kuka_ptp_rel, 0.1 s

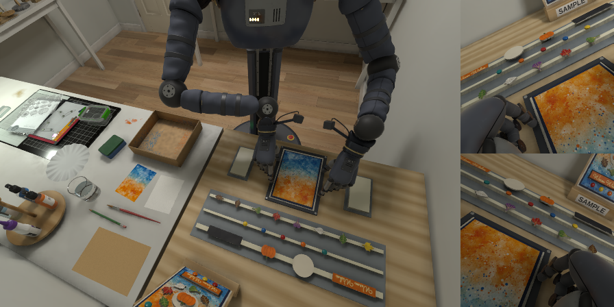R joints 51 15 -94 100 10 -82 114, 464 47 18, 8 25 -97, 96 -26 1, 55, tips 15 -1 125, 15 94 126, 6 44 73, -10 40 65, -21 39 58. L joints 10 36 -22 101 45 -56 12, 506 208 17, -6 -25 -97, -97 26 0, 55, tips 15 1 125, 15 -94 126, 6 -44 73, -10 -40 65, -21 -39 59. Torso joints 716. Base. Camera 851 1 705, -54 -15 -83, -10 99 -11

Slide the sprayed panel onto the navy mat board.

R: PTP_REL {A1 0.04, A2 0.03, A3 0.22, A4 0.30, A5 0.19, A6 -0.09, A7 -0.02}
R: GRIP(64.8)
R: SET_index({index_x 0.1, index_y 1.1, index_z 0.1})
L: PTP_REL {A1 -0.03, A2 0.03, A3 0.10, A4 0.30, A5 0.28, A6 -0.24, A7 0.20}
L: GRIP(65.7)
L: SET_ring({ring_x 0.1, ring_y 0.1, ring_z 1.2})
